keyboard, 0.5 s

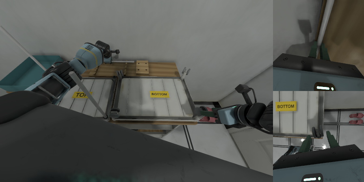R 334 395 167, -10 88 46, 98 0 22, 52. L -223 494 675, -2 86 51, -3 51 -86, 12. Base. Head 17 54. Camera 523, 0 81 58, 100 0 0

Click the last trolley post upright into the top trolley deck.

L> a4 r35 s10 i4 e1 l7 x12
